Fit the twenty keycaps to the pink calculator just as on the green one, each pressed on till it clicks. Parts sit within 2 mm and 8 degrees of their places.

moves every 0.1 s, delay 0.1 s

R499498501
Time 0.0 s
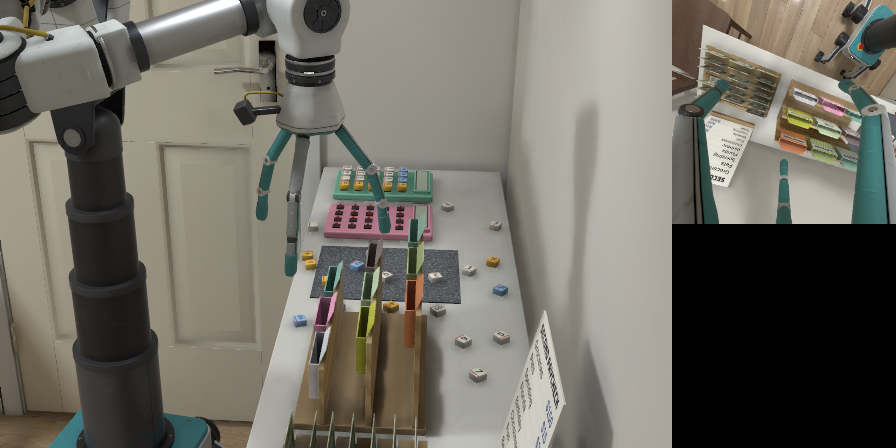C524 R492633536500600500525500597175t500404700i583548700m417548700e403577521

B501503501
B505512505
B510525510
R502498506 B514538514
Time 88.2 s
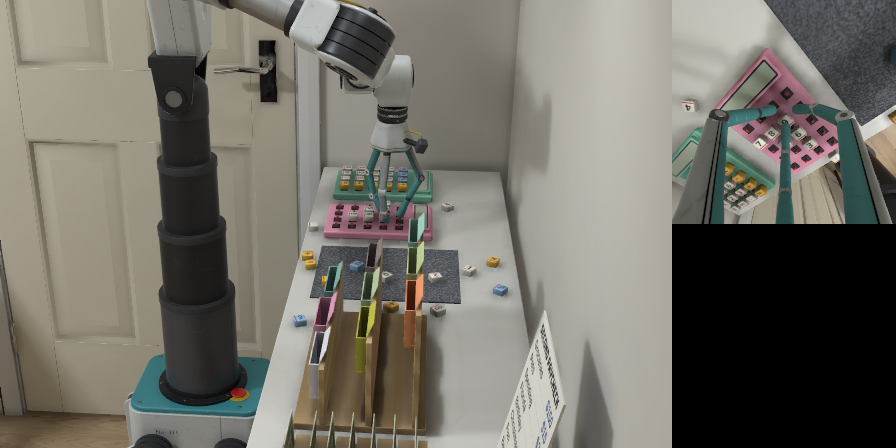C524 R528703711500600502402500480025t500480700i518511700m487511695e508594628

R501504494t500497500m484500510
R504494490497503499500i502501500m483500509
R509484485497507499500
R517479474498514498500m487500505
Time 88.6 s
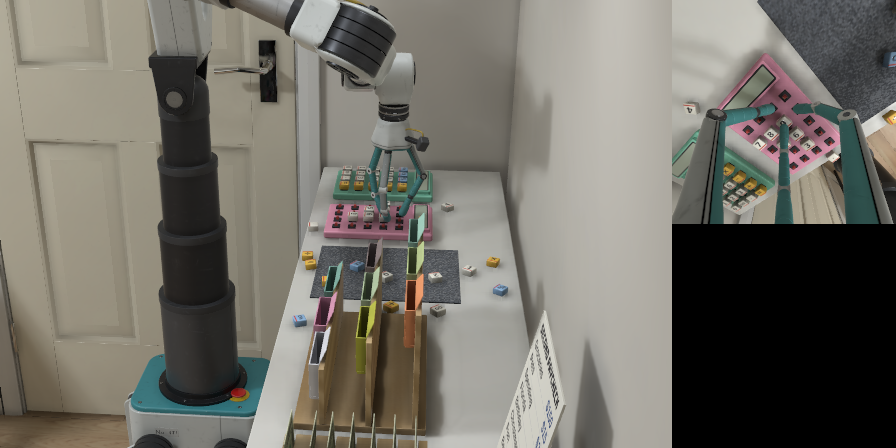C524 R528701709499600501402500481034t500477700i520512699m479511702e508593627

R527477461499521497500m493499501
R535479448499528497500m506501496
R542483439499533497500m510501495
R546489435500535498500m508501496
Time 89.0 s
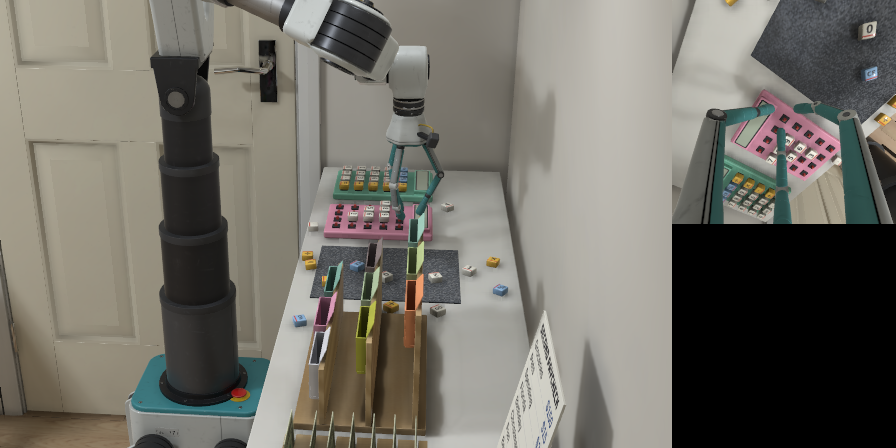C524 R537695697502600500400502504037t500477700i520512700m474511703e505589619

R546494433500536498500m503500498e480491469
R547499432500536497500m501500499e482493474
R547503432500537497500
R547507432501536497500
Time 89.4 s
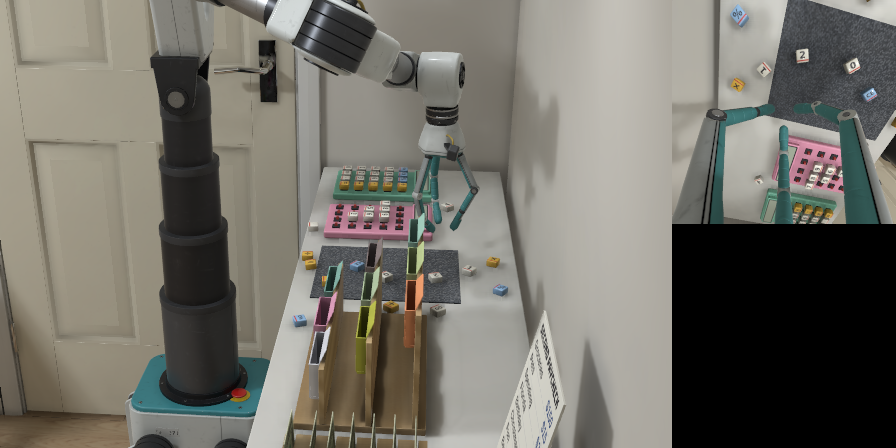C524 R552694675504600499409504542034t500477700i520512700m480511700e499586609

R546512433501536497500
R543516437501534497500
R538518444501530497500
R530518456501524497500
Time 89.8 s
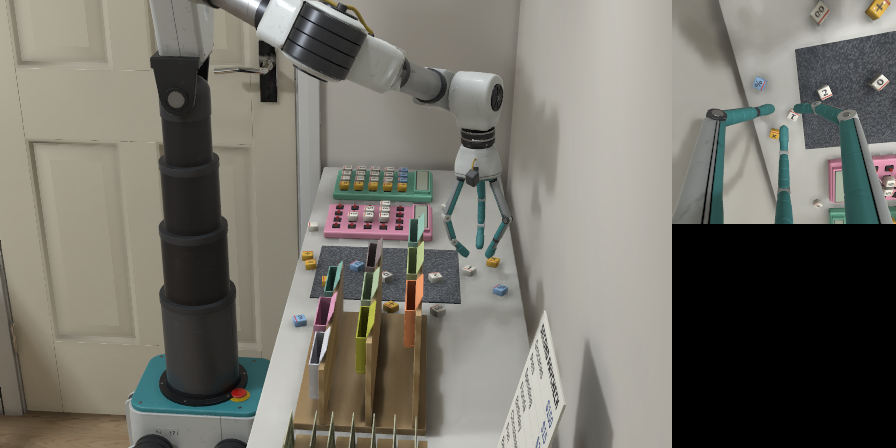C524 R567698654506600499432505573033t500477700i520512700m480511700e495587605

R520519470500516498500
R512516483500510498500
R505512493
hold
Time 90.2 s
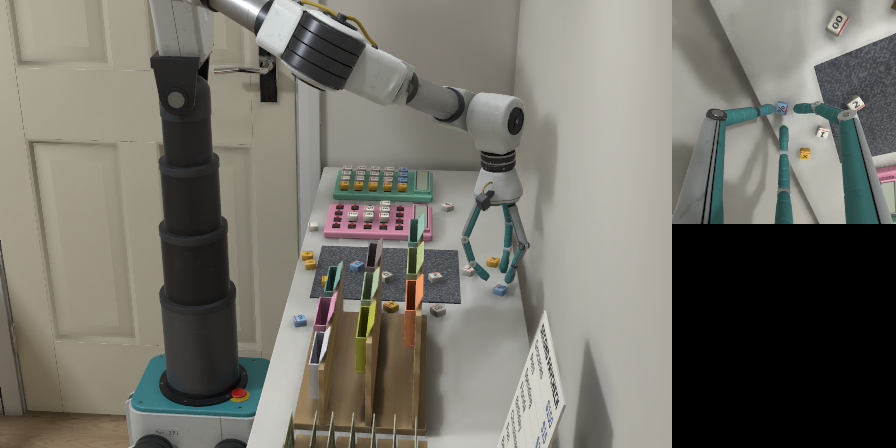C524 R573704644507600499446505584033t500477700i520512700m480511700e495591606

R500502500
hold
hold
hold
hold
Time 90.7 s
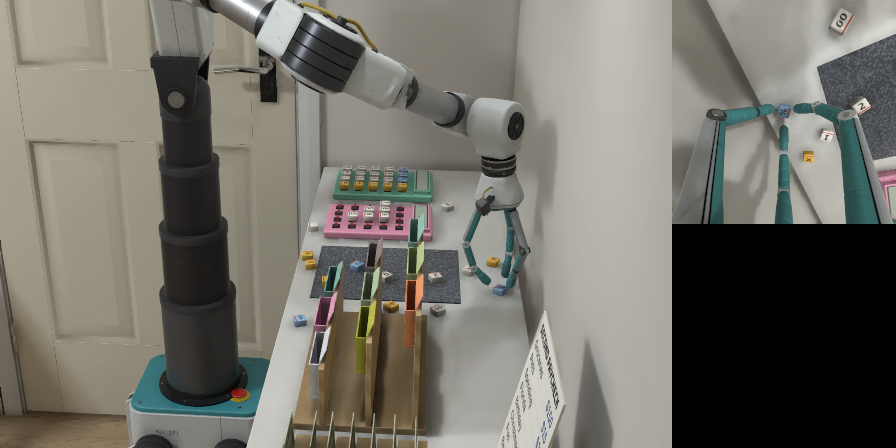C524 R574705644508600498447506585033t500477700i520512700m480511700e495592606

hold
hold
R499498502
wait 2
R499500501499499500500
R498502500499498500500e503499502
R498506500
R499508500
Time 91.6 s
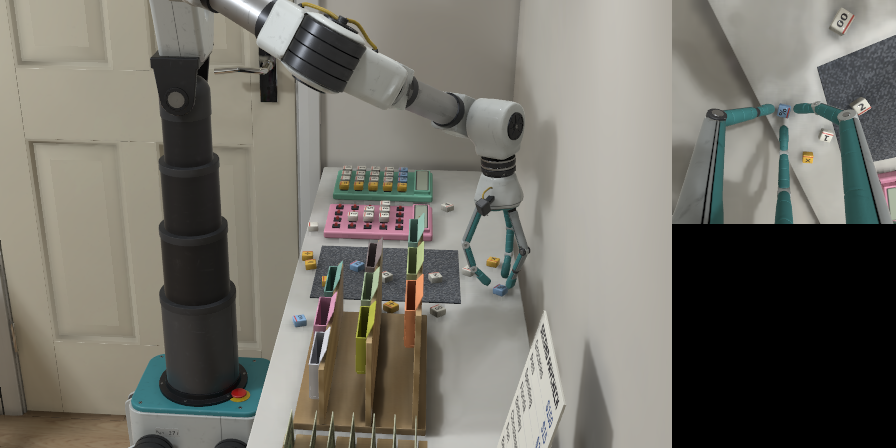C524 R574706644508600498446506584033t500477700i520512700m480511700e495591607

R499509500500499500500
R499508501
R499506501
hold
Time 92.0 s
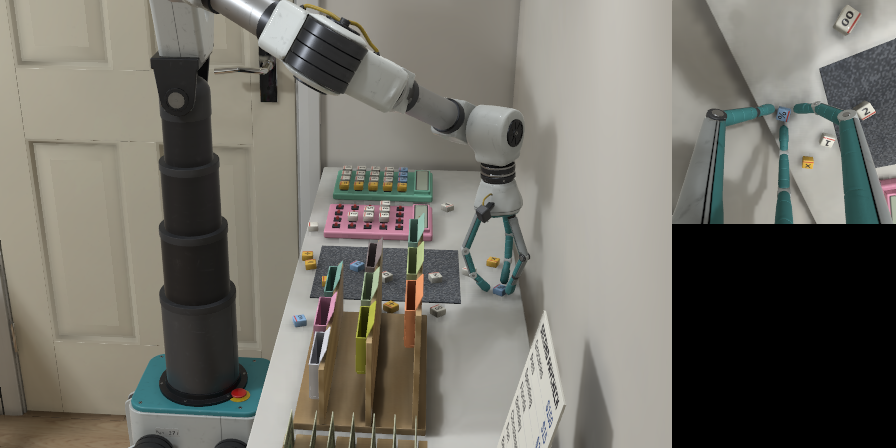C524 R574709644508600498445506583033t500477700i520512700m480511700e496592607

hold
hold
hold
Rt500503500i497498500m503499500
Rt500506500i495497500m505498500
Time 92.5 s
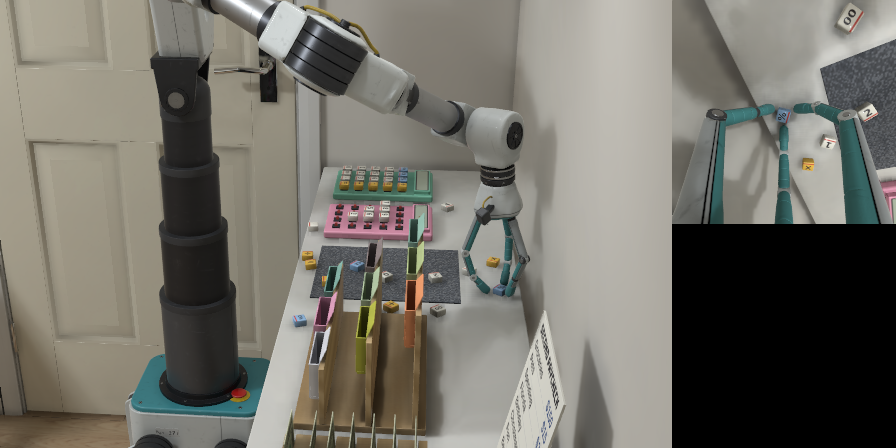C524 R574709644508600498445506583033t500477700i520512700m480511700e496593608

Rm504497500
Rt500506500i495497500m504497500
Rt500501500i495497500m504497500
Rt500502499i498499499m501500499
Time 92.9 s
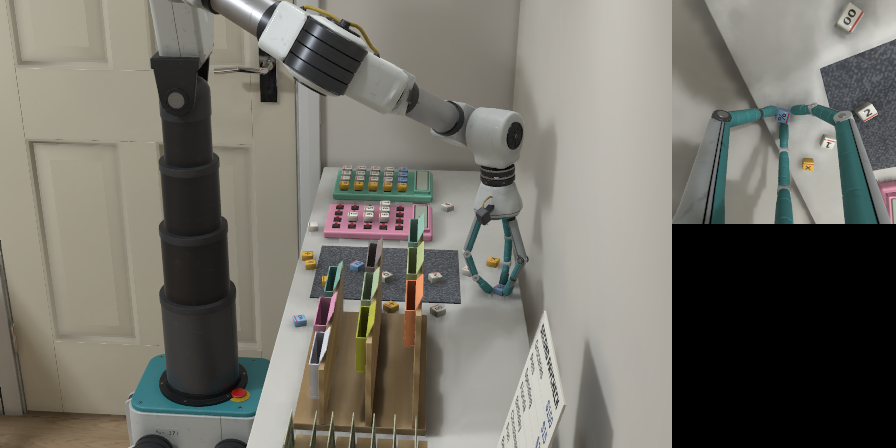C524 R574709644508600498445506583022t500483700i516509700m485509700e496593608

Rt500504498i496497498m504498498
R499496501
R499493502t500503499
R497487505500499500500
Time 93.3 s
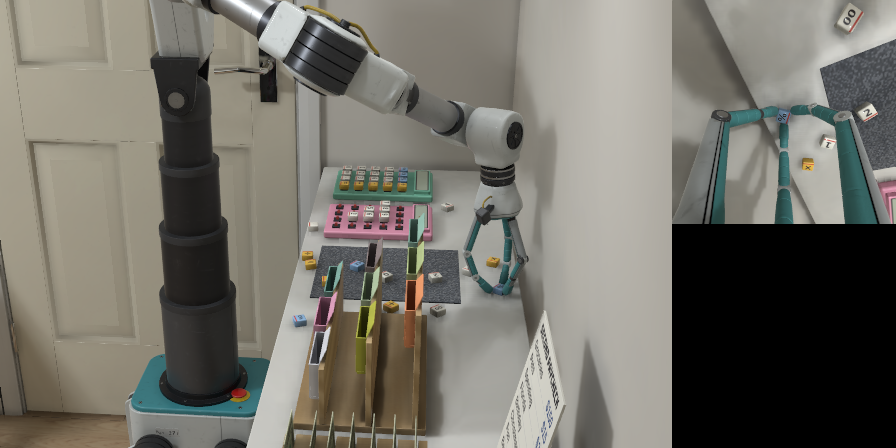C524 R574709644508600498445506583022t500484699i516509700m485509699e496593608

R494481509500498500500
R487478520500495500500
R479477533500491500500
R470478547500487501500
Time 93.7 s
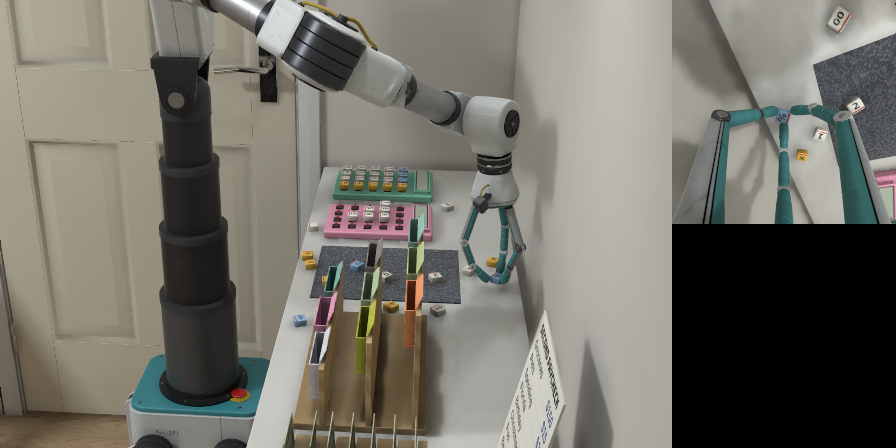C524 R572704647508600498443506582022t500483699i516509700m485509699e495591606

R464480557500485501500e503491500
R461482562500483501500
R460484565500482500500
R459487566500482500500
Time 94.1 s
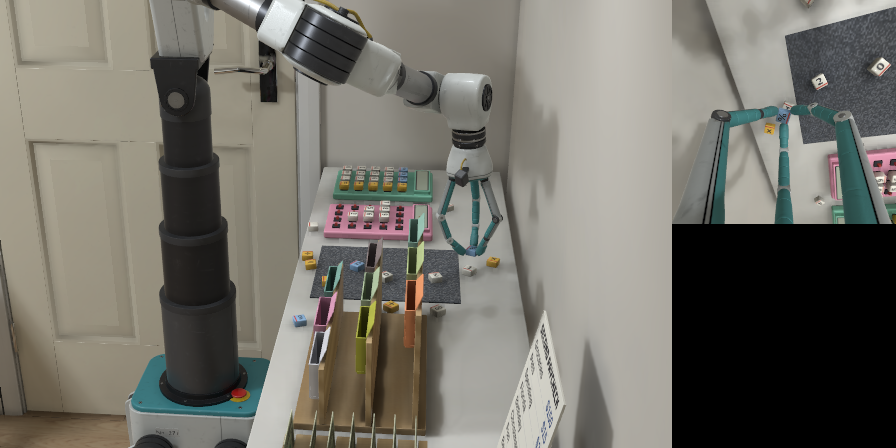C524 R560698667508600500428506569022t500483699i516509700m485509699e496588606

R458490567500482500500
R458493566500482500500
R458496567500482501500
R458499565500482500500
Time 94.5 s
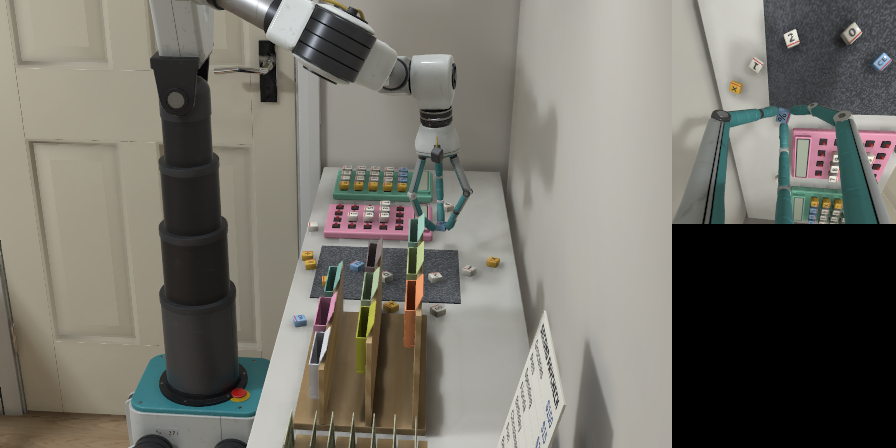C524 R549695685508600501418506556022t500483699i516509700m485509699e499589610

R460502564501482500500e517510531
R464504558501484500500
R469506550501486500500
R477509536500490500500
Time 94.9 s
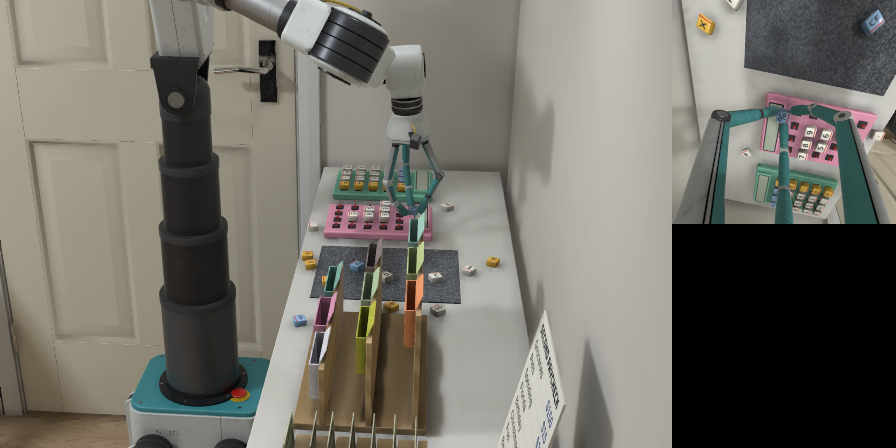C524 R536696706508600503408506538022t500483699i516509700m485509699e506593622

R484511524
R491510513500497500500
R495508506
R498505503
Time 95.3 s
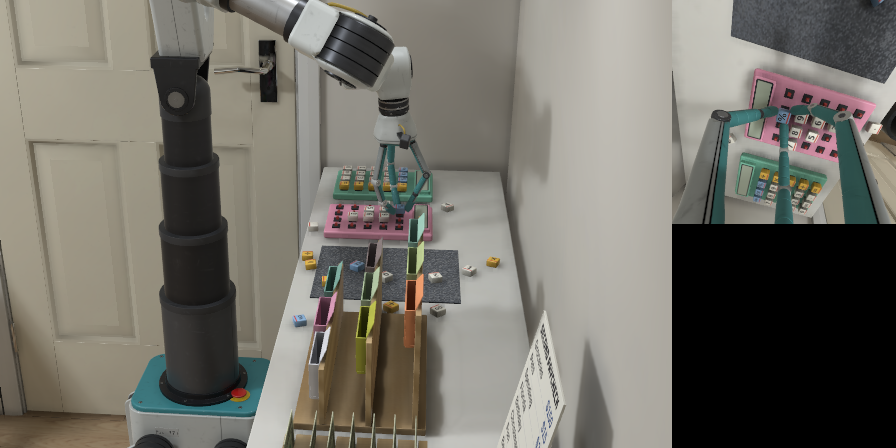C524 R532699712507600503406506533022t500483699i516509700m485509699e507596626

hold
hold
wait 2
R500501501
R501503501
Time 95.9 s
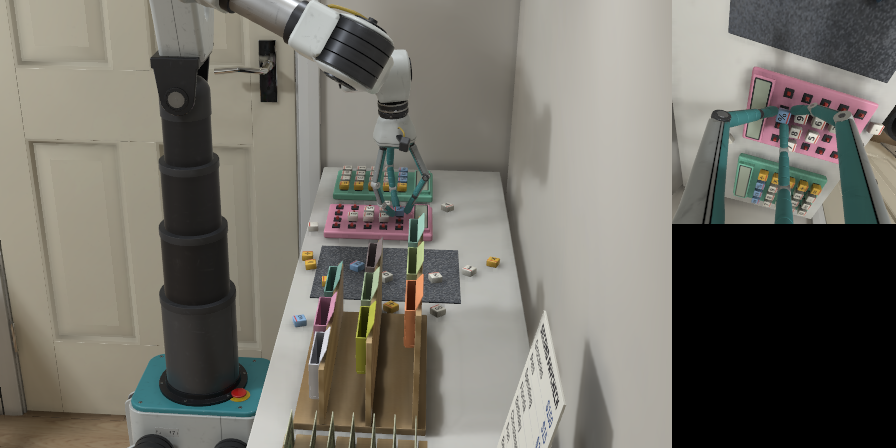C524 R532701712507600503406506533022t500483699i516509700m485509699e507597627

R501505501
R500505501
R499505501
R499505501
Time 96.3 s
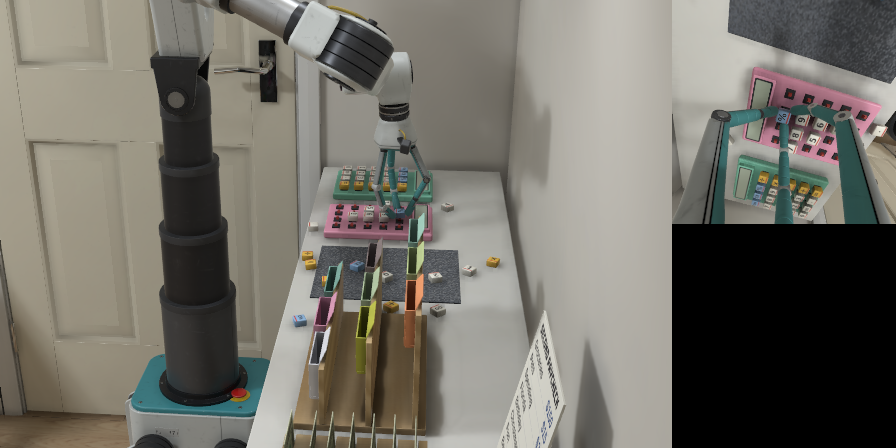C524 R533702712507600503406506533022t500483699i516509700m485509699e507598627

R499504501
R499503501
R499502501
R499502501
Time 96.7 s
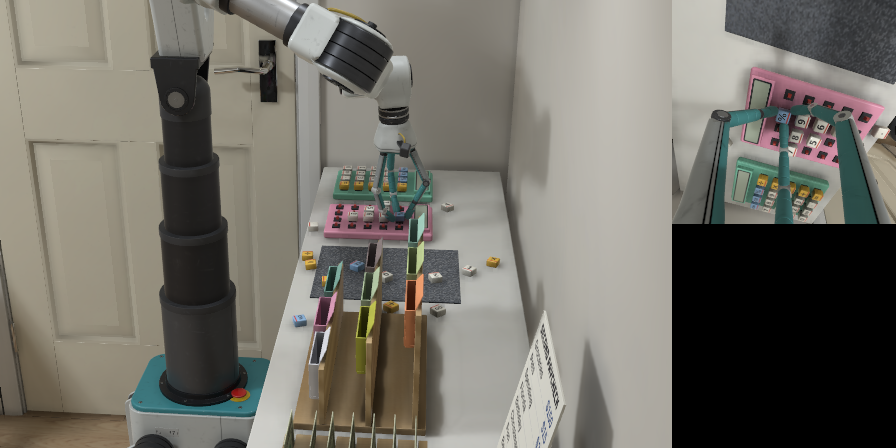C524 R532704712507600503406506533022t500483699i516509700m485509699e506599627

hold
Rm503499500
hold
hold
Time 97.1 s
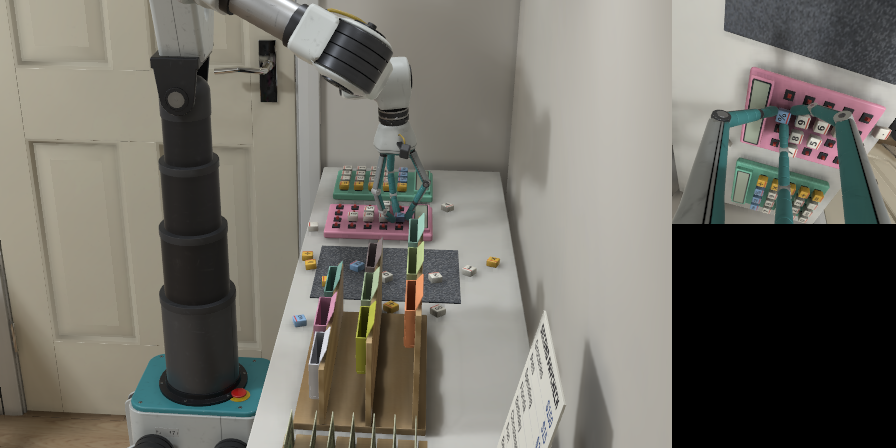C524 R532704712507600503406506533022t500483699i516509700m485509699e506599627

Rt500501500i498499499m502500499
Rt500499500i500500501m500500499
Ri501500500m499500500
Rt500498500i501501500m498501500
Rt500498500i502501499m498501500
hold
R500497501t500499500
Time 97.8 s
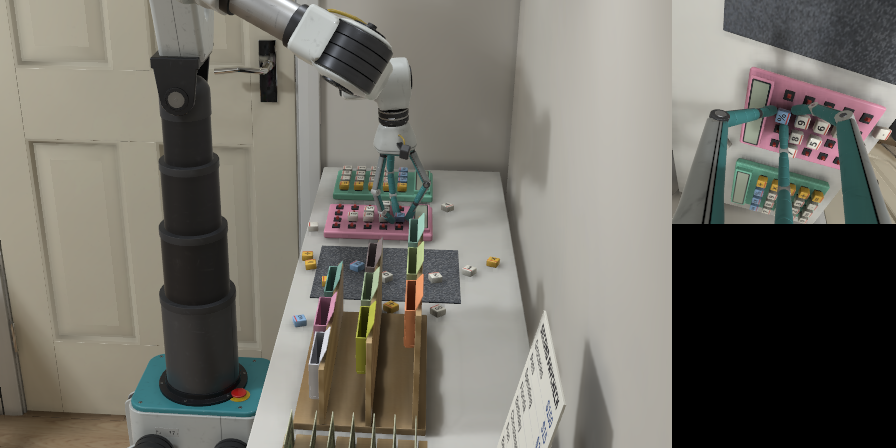C524 R532704712507600503406506533027t500480699i518510699m483510699e506599627

R500493501t500499500
R500489501
R501487502499500501500m500501500
R505488505499500502500
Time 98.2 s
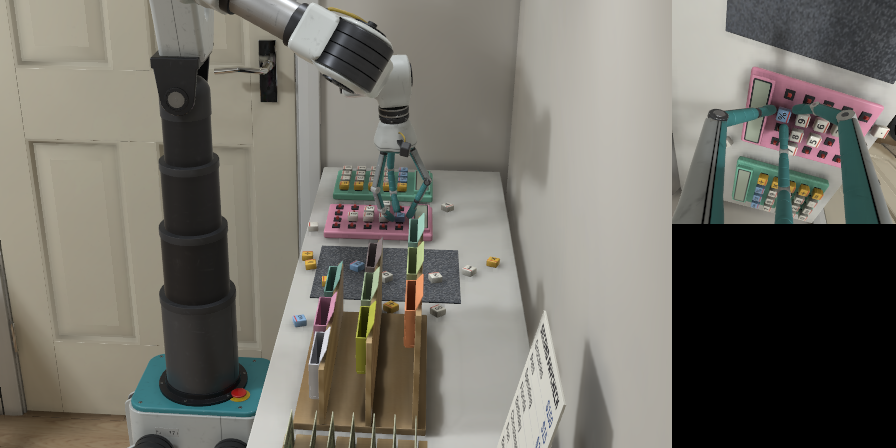C524 R532703712507600503406506533028t500479699i518511699m482510699e506598627

R510491510498499505500
R512496512497500506500
R511500511497500506500
R507506508
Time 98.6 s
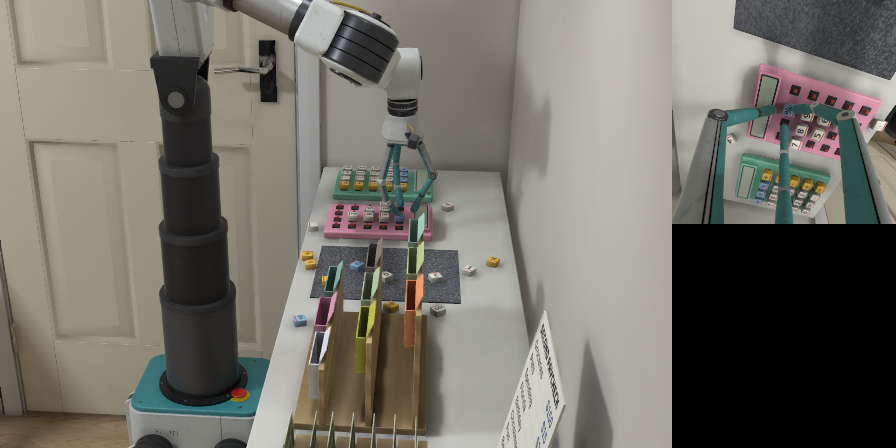C524 R535700715503600501406502533029t500479699i518511699m482511699e509596630

R503512505
R501517502
R500520501
R500521501
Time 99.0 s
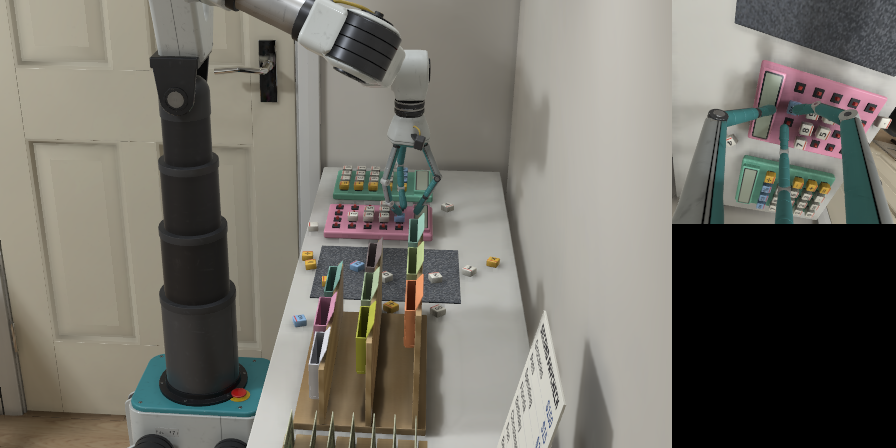C524 R536702716500600500406500533029t500479699i519511697m482511699e510597635

Ri499500504
Ri499499506
Ri498499508
hold
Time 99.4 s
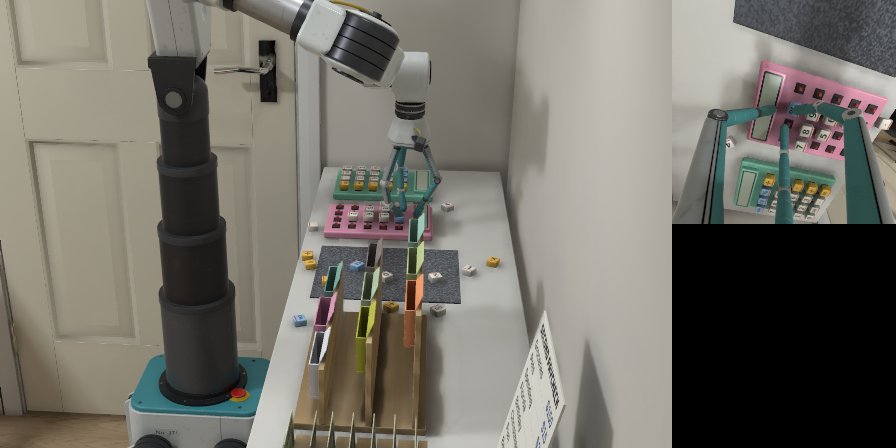C524 R536703716499600499406499533029t500479699i519511694m482511699e511598636

Ri498499509
Ri498500509
R500513501t500497500i501502509m497501500
R500505501i501502509
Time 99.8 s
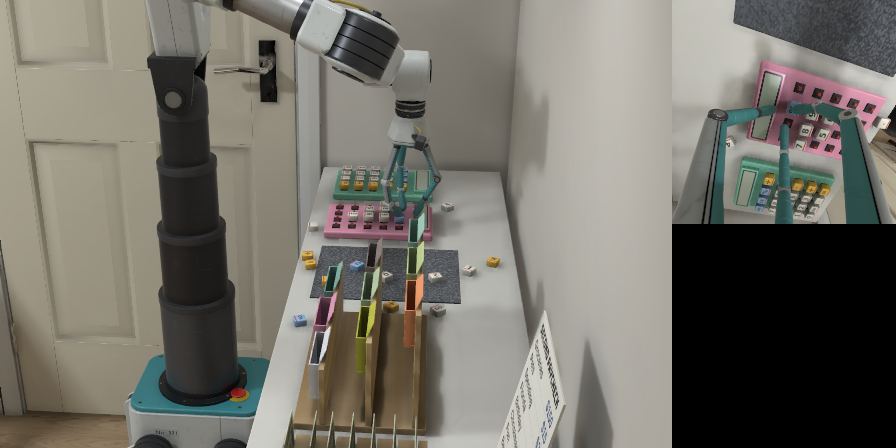C524 R536703716499600498406499533029t500479699i519510697m482511699e511597637

R498496497502501498500t500498500
R494486491502503498500
R487481478502508498500i502503503
R479479464501513498500i504503501e483487453
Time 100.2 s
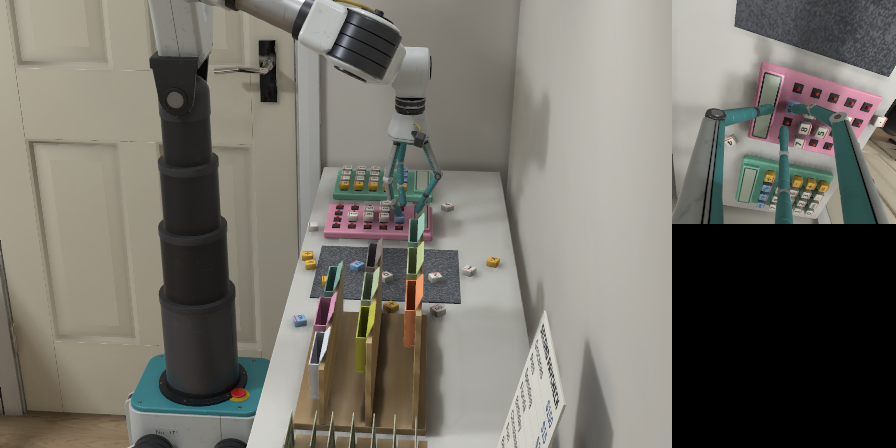C524 R536700715499600499406499534033t500476699i518511705m480512699e511596635

R471481451501518499500i501500496
R467487442500521500500i500499495
R464494437500523500500
R463499436500524500500
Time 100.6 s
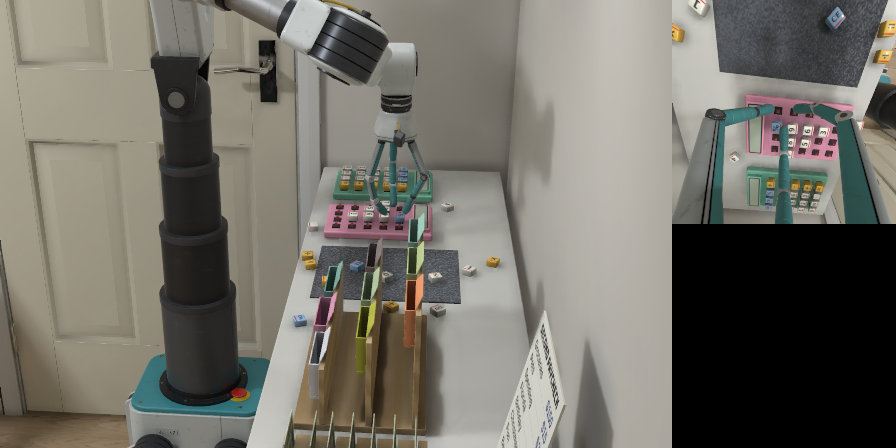C524 R528695700500600500414500551033t500476699i520512701m480512699e504593619

R463504436500524500500
R464508438500523500500
R467512443499521500500
R471515451499518501500
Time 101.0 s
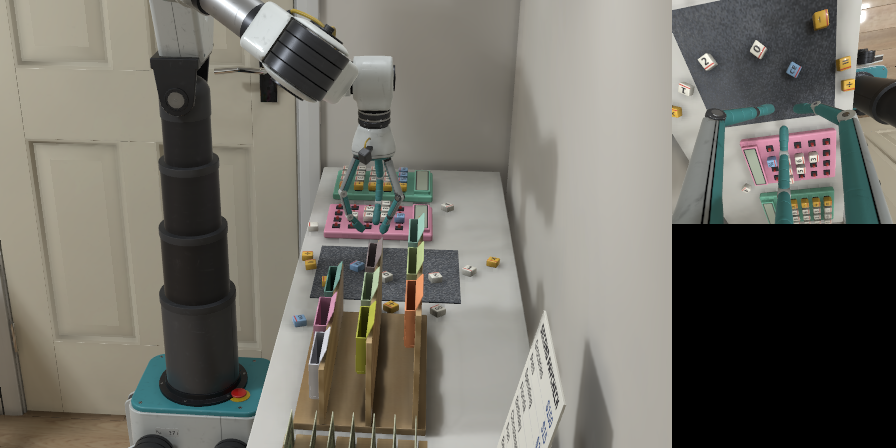C524 R517696679501600500430500571034t500476699i520512700m480512699e489593600

R478517463499514501500
R486517477500509500500
R492515488500505500500e488501493
R496511495
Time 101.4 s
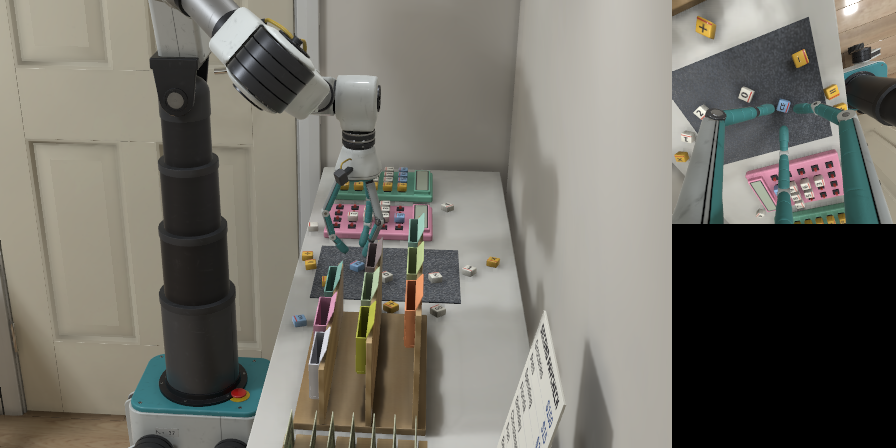C524 R510702668500600500441500581034t500476699i520512700m480512699e477594591

R498507499
hold
hold
hold
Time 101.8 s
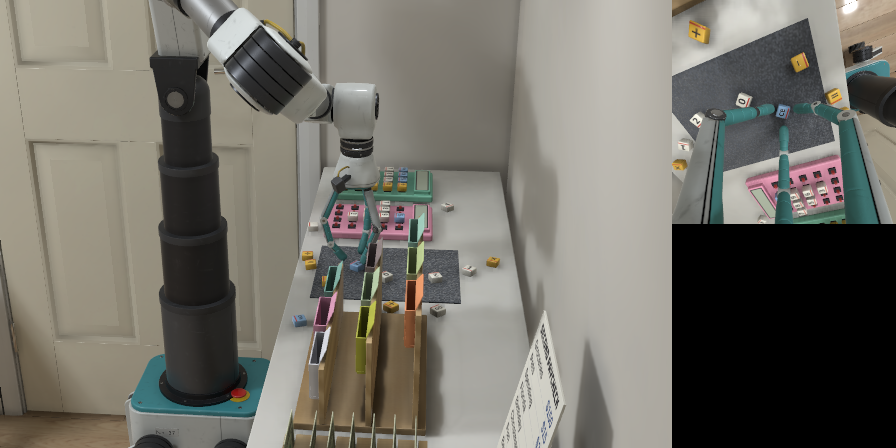C524 R509704667500600500442500582034t500476699i520512700m480512699e476594591

hold
R499501501
R499503501
R499506501
R499509501
R499509501
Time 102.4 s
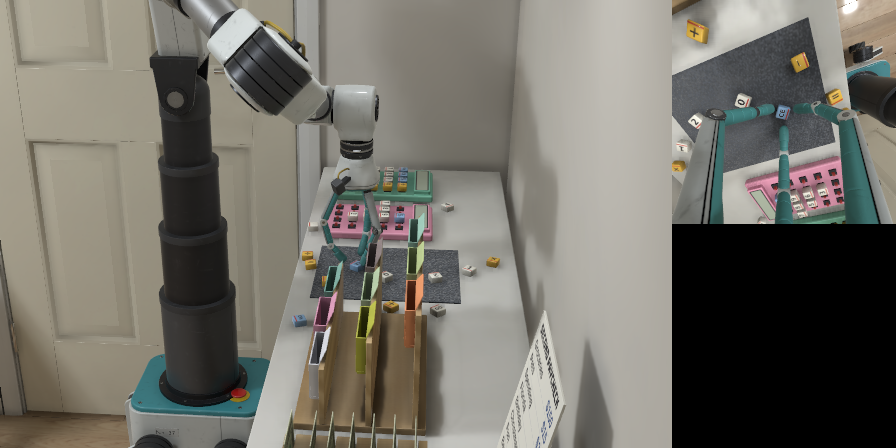C524 R509705667500600500442500582034t500476699i520512700m480512699e476595591

R500508501
R500506501
hold
hold
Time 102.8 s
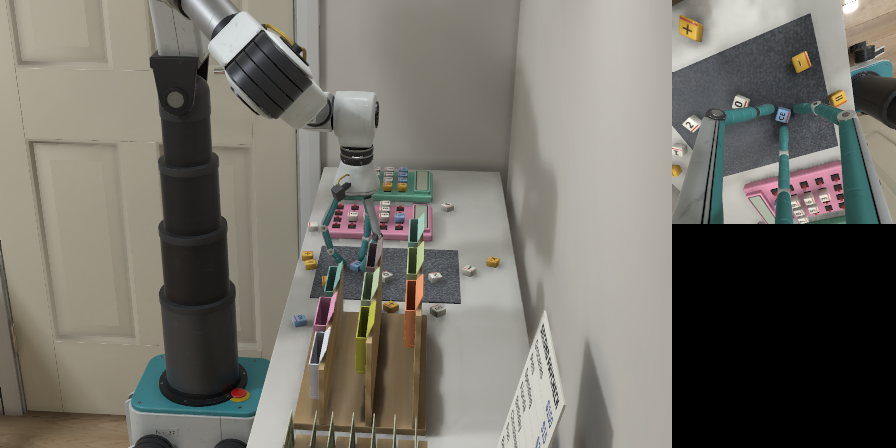C524 R510708667500600500442500582034t500476699i520512700m480512699e476596592

hold
hold
Rt500505500i495497499m504498500
hold
Rt500505500i495497500
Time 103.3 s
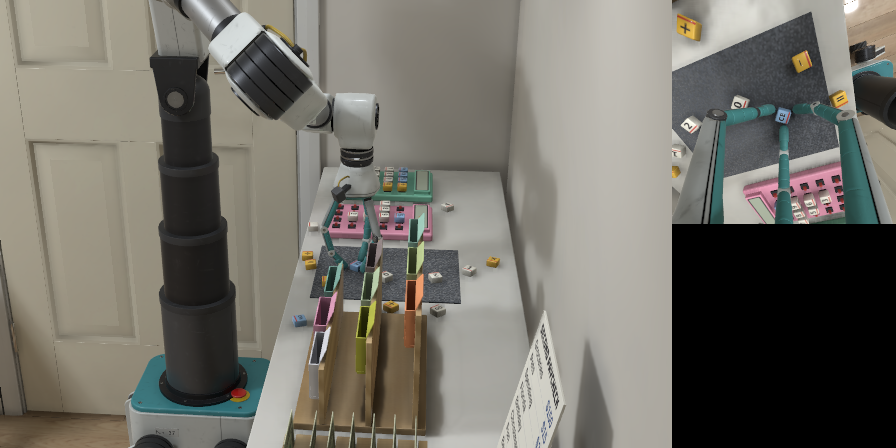C524 R510709667500600500442500582029t500479699i518510699m481511699e476596592

Rt500505500i496498500m504498500
Rt500505500i496498500
Rt500501500i499499500m500499500
Rt500502499i496497499m503498499
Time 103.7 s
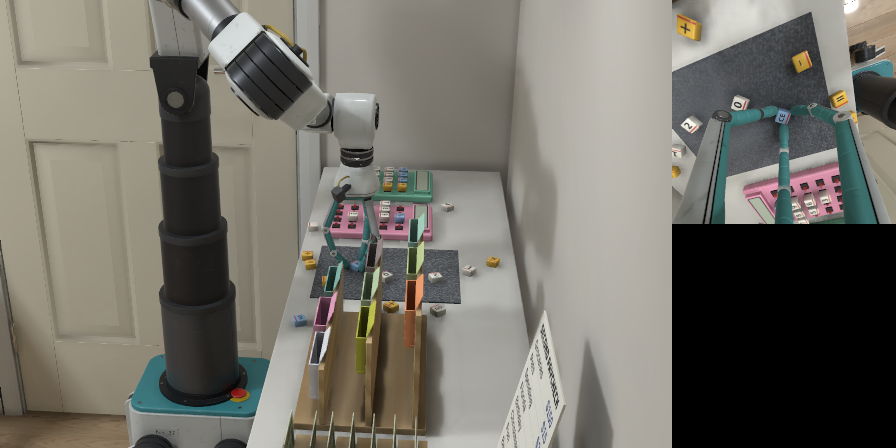C524 R510709667500600500442500582022t500483700i515509700m484510700e476596592

hold
R499498501m503499499
R499496501
R500490503
R502483507500498500500
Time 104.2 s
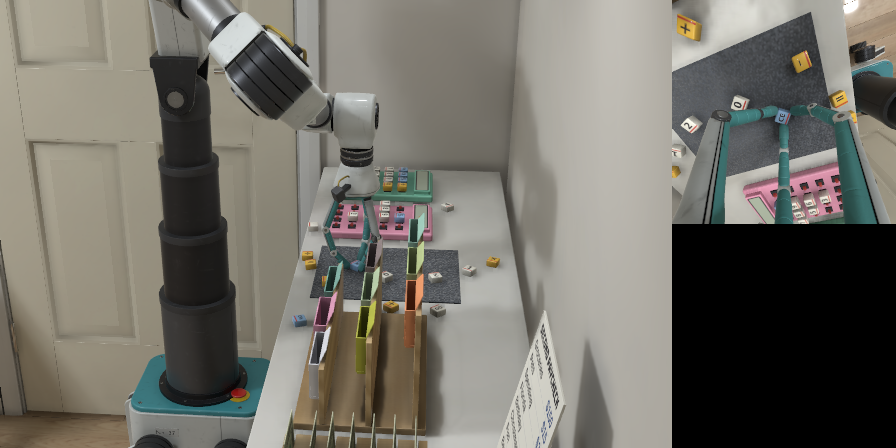C524 R509709667500600500442500582022t500483700i515509700m484509699e476596592

R506477517500495500500
R512475530499490500500
R519475546499486500500
R524476559499481500500
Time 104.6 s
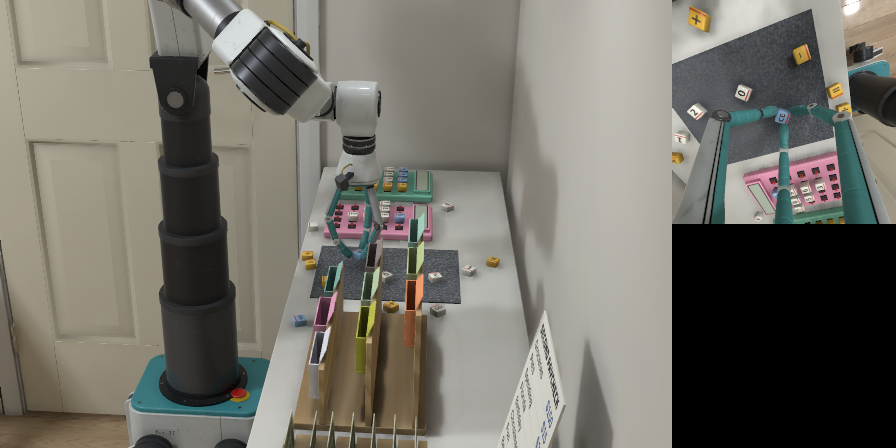C524 R511703671500600500439500579022t500483700i515509700m484509699e479595593

R528479568500479500500e552496548
R529483572500477500500
R531489574500476500500
R531494574500476500500
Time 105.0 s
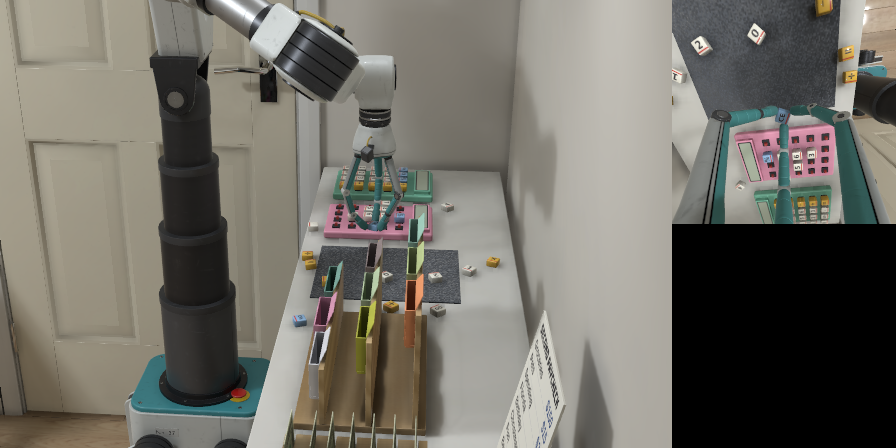C524 R519697690500600500424500564022t500483700i515509700m484509699e495594607

R529499570500478500500
R525503563500480500500
R519507550500484500500
R513510535501489499500
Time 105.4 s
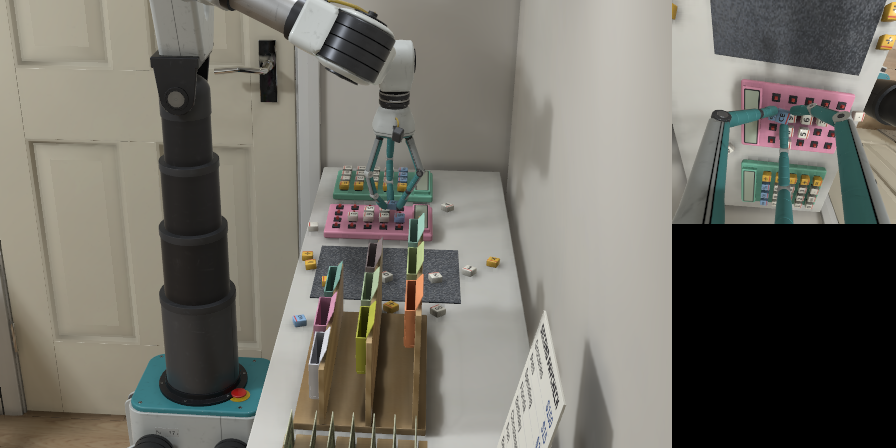C524 R529696711500600499410500544022t500483700i515509700m484509699e508595628

R508511521501494499500
R503510510501497499500
R501508504
hold
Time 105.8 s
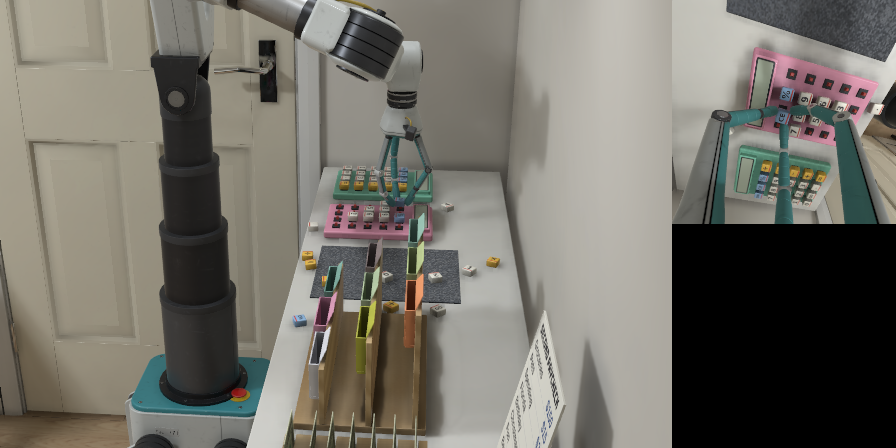C524 R533699720500600500406500535022t500483700i515509700m484509699e511597637

R499503501
hold
hold
hold
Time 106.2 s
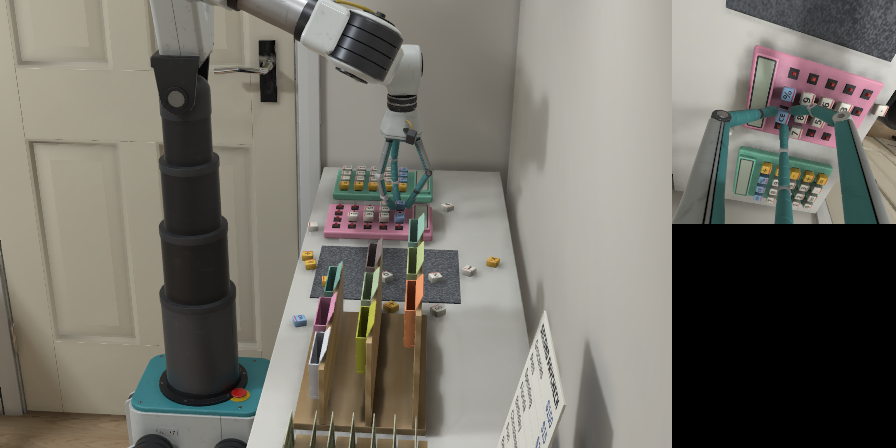C524 R533701721500600500406500534022t500483700i515509700m484509699e511598637

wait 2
R499500500
R499502499
R499503499
R499504500
R499504501
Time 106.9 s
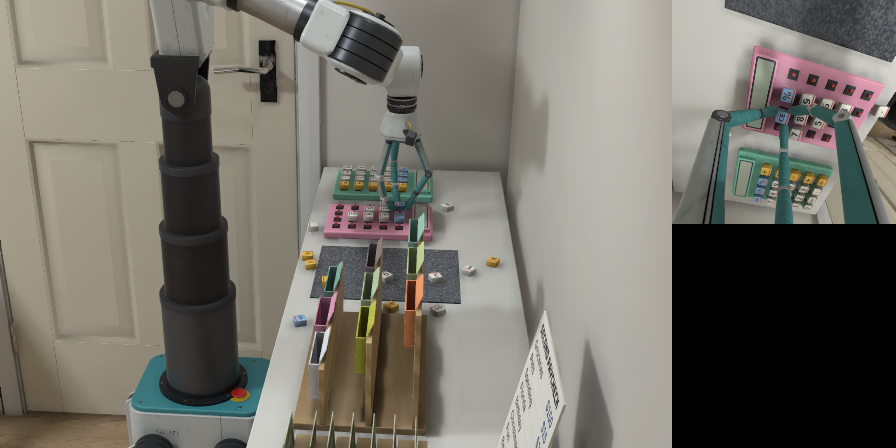C524 R533701720500600500406500534022t500483700i515509700m484509699e511598637

R499505501
R499504501
R500504501
hold
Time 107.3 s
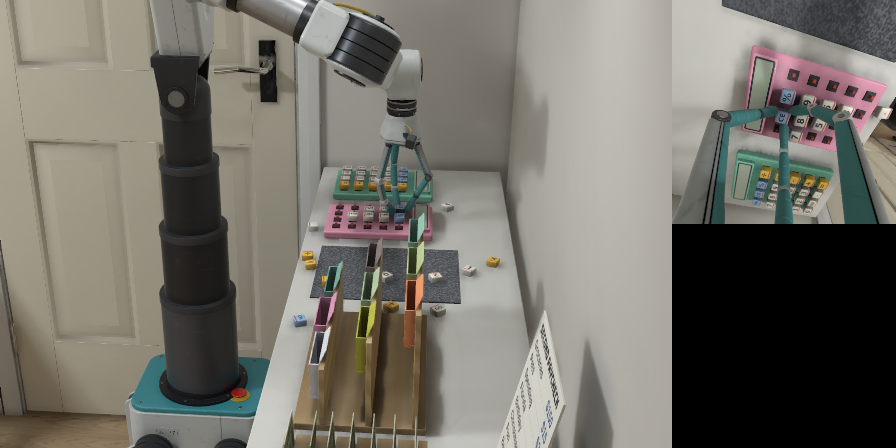C524 R533703720500600500406500534022t500483700i515509700m484509699e510599637

R500502501
hold
R499500501
hold
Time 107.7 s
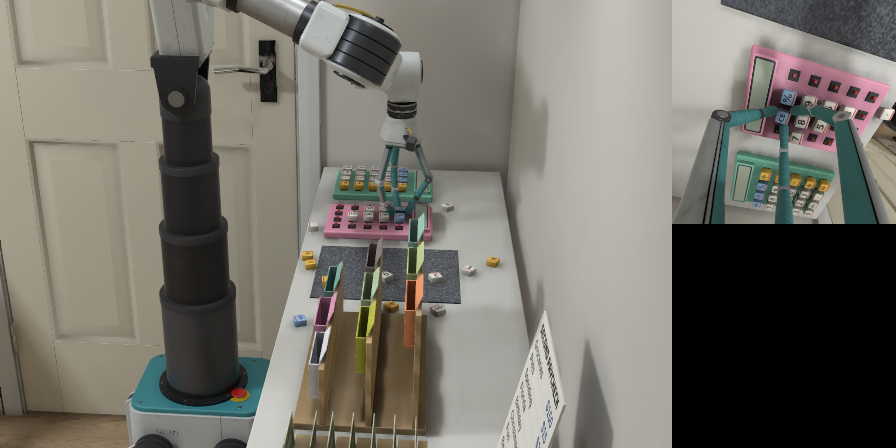C524 R533704720500600500406500534022t500483700i515509700m484509699e510599637

hold
Rt500501500i498499499m502500500
Rt500501500i500501500m500500501
Rt500499500i501501500m499500500
Rt500498500i502501500m498501500
Rt500497500
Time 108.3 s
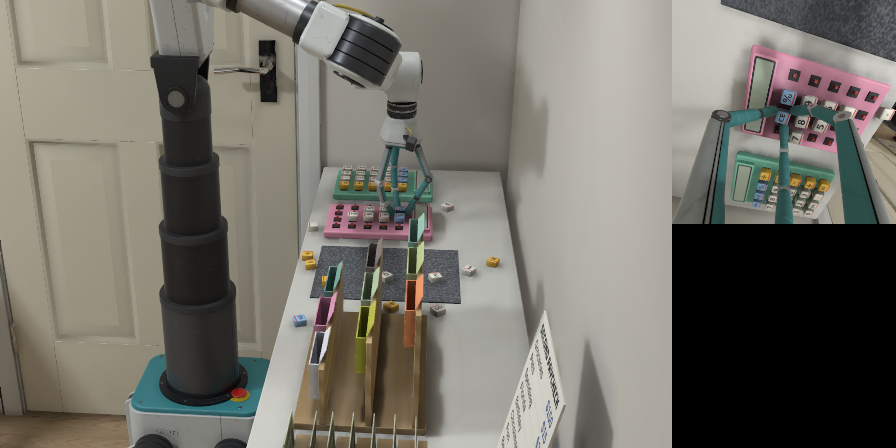C524 R533704720500600500406500534023t500482700i515509700m483510700e510599637

Rt500498500
Ri503502501m501500500
hold
R499497501i504502501
R499494501
R500490501i504503501
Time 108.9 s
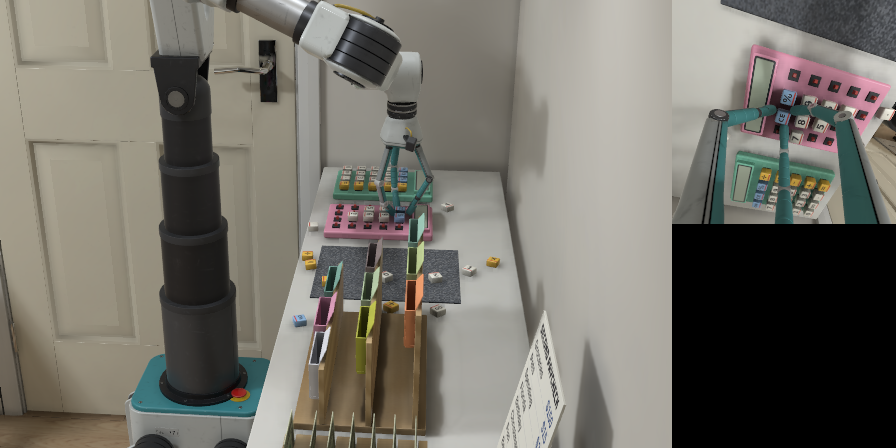C524 R533704720500600500406500534026t500480700i515509699m483510700e510599637

R501487502i504503501
R504488505
R508491509i500499500
R511496512i499499499
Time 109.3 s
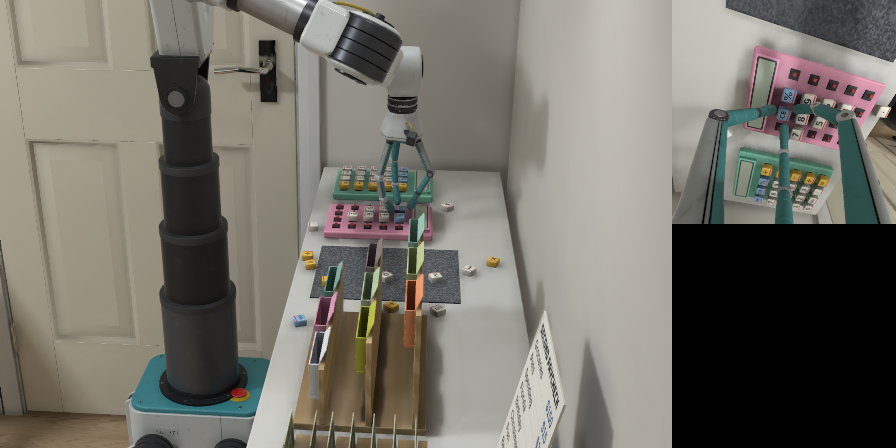C524 R534701720500600500406500534029t500480700i519512700m483510700e511598637

R510500511
R507506508e504500511
R503513504i499499500e501504507
R500517502
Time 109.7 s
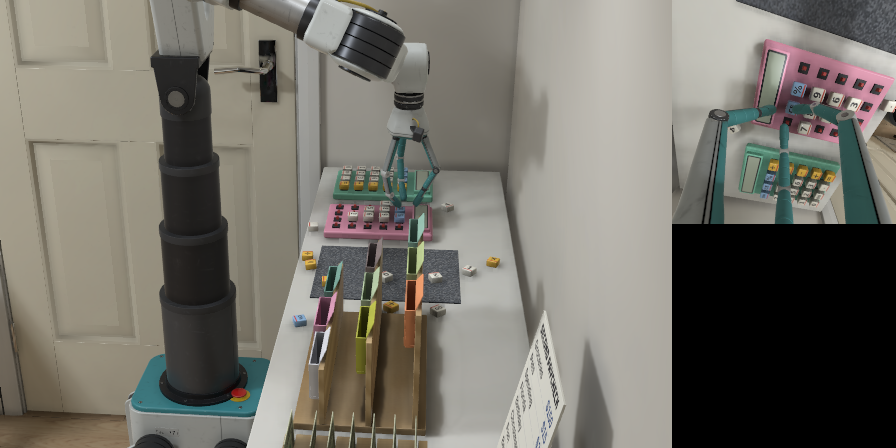C524 R537701723500600500406500534028t500480700i518511700m483510700e512598640

R500519501
R499521500
hold
R500518500i498499505
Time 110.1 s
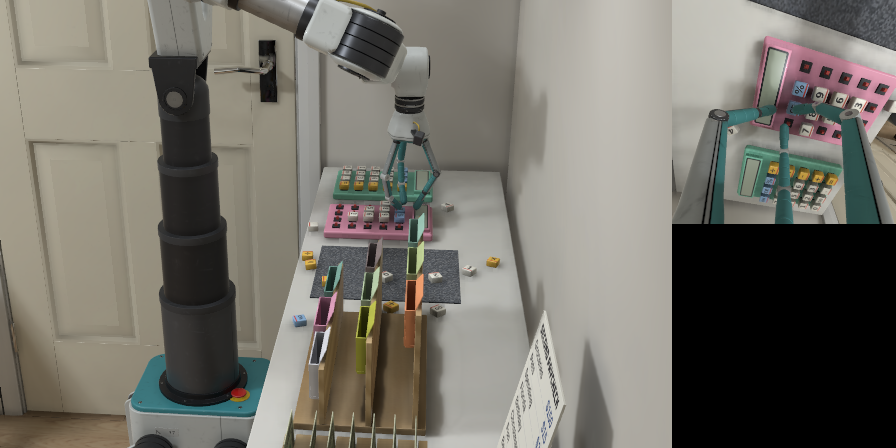C524 R537703724500600500406500534028t500480700i519510695m483510700e513598643

Ri499500507
Ri499500508
hold
Ri499500509
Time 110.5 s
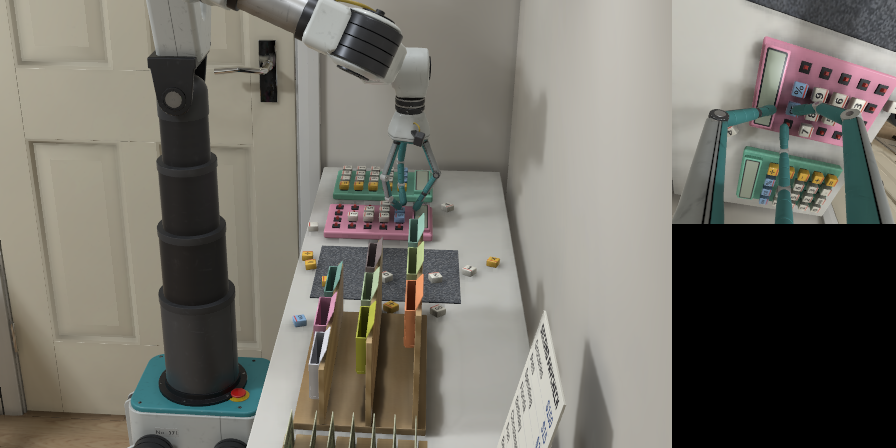C524 R537703724499600499406499534028t500480700i518510695m483510700e513598643

R500512501t500497500i502502509m497501500
R500504501i503502509
R498495497501502499500i503503508
R493485489502505499500i504503507
